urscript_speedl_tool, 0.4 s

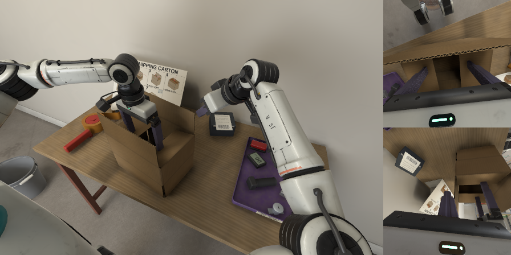R 41 364 478, -39 77 51, -79 0 -61, 0. L -151 454 443, 4 100 6, -82 0 57, 128. Base. Camera 642, 2 67 74, 100 -3 0

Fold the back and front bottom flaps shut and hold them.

speedl(in_tool([-0.059, 0.117, 0.069, -0.10, 0.03, -0.11]), a=5) # right
rq_move(255) # right
speedl(in_tool([0.000, 0.000, 0.000, 0.00, 0.00, 0.00]), a=5) # left
rq_move(0) # left
set_base([0.000, 0.000, 0.000])
